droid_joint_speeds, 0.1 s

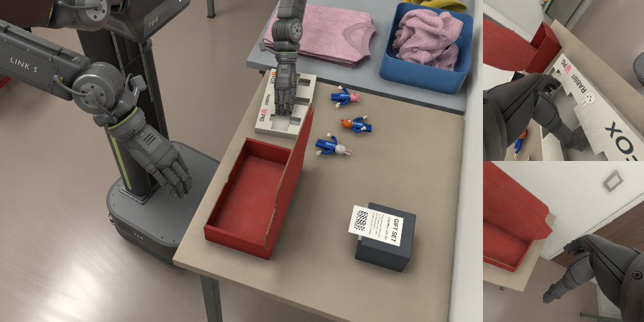R joints 16 121 -27 128 86 -33 38, 414 -390 1089, 0 0 -100, 100 0 0, 81, tips 13 -10 103, 18 89 104, 3 90 105, -11 90 102, -24 88 86. L joints 74 59 -125 117 -157 18 -154, 377 166 800, 17 4 -98, -33 95 -2, 81, tips 13 20 98, 17 -98 99, 3 -98 100, -11 -99 97, -23 -97 79. Torso joints 766. Base. Camera 796 -738 1760, -33 52 -79, 85 53 0

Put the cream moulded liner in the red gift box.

[-0.01, 0.00, 0.01, 0.00, 0.00, 0.00, 0.00, 0.00, 0.000, 0.000, 0.000, 0.000, 0.000, 0.000, 0.000, 0.000, 0.000, 0.000, 0.000, 0.000, 0.000, 0.000, 0.000, -0.08, -0.03, 0.04, -0.07, -0.04, -0.03, 0.02, 0.00, 0.000, 0.000, 0.000, 0.000, 0.000, 0.000, 0.000, 0.000, 0.000, 0.000, 0.000, 0.000, 0.000, 0.000, 0.000, 0.000, 0.000, 0.000, 0.00]
